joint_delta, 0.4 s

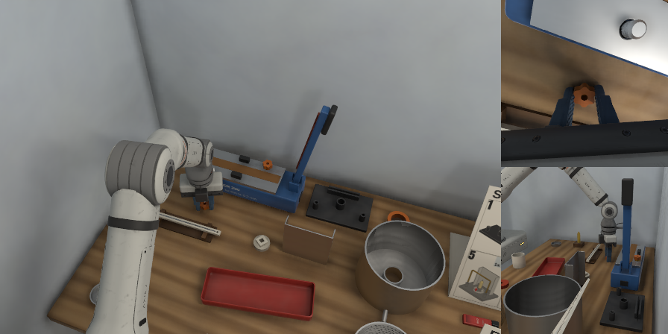R joints -7 46 93 0 41 -13, 641 74 13, -1 0 -100, 35 -94 0, 27. Torso joints 452. Camera -16 -270 1062, 61 19 -77, 29 -96 -1

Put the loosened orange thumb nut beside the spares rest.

R500500500500500500515
